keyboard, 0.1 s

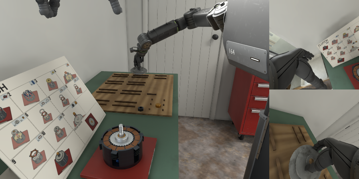R 12 318 1142, 0 100 0, -29 0 96, 49, tips 13 9 106, 20 71 106, 4 71 105, -8 35 47, -18 36 42. L -76 -10 301, 0 100 0, 100 0 5, 81, tips 13 10 103, 18 -89 104, 3 -90 105, -11 -90 102, -24 -88 86. Base. Camera 410, -1 38 92, 100 3 0

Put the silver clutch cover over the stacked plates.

R> a8 r4 s25 q3 x15 thumb 0 1 -1 index 0 -1 0
